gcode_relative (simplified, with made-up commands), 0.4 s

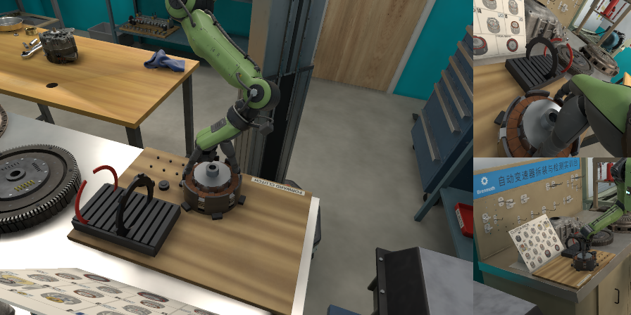R 174 -449 102, 6 -5 -100, -46 -89 2, 72, tips 15 -12 123, 15 106 123, 7 44 74, -10 40 66. Base. Camera 626 -728 617, -59 46 -66, 56 82 7

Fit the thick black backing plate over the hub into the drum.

G91 G1 X0.1 Y1.6 Z37.7 A-2.6 B-3.6 C0.6 S71.8
